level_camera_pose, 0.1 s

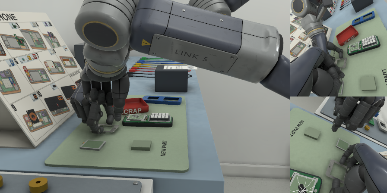R -92 240 593, 17 98 -4, -28 1 -96, 23, tips 16 20 107, 17 71 107, 6 45 63, -10 43 56, -22 42 50. L -58 177 514, 0 98 18, 25 18 -95, 0, tips 21 -44 80, 18 -47 124, 6 -43 75, -10 -40 66, -22 -39 60. Base. Camera 243, 0 26 96, 100 2 0
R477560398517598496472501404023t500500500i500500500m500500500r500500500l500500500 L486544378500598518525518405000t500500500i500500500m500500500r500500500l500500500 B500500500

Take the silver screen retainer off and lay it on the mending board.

R477560398517598496471501404008t502510497i501490496 L479545370508600505494506400000i499500500
